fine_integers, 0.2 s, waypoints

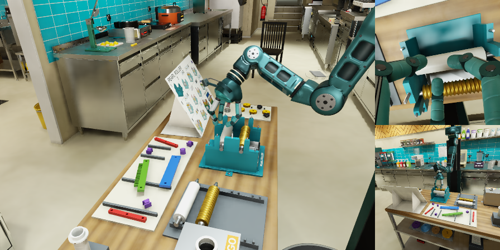R 486 -138 163, 18 -2 -98, -78 -62 -13, 33, tips 0 -25 152, 21 12 152, -22 13 151. Base. Camera 498 731 603, 11 -88 -47, -99 -11 -3
48556,-13841,16263,-27624,13446,-2680,3314,0,-2515,15152,2111,1219,15169,-2173,1255,15149,0,0,0

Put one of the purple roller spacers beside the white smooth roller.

54882,-13343,15961,-26326,15230,-2949,2600,0,-2215,15252,1839,1035,15253,-1894,1067,15234,10,0,-1
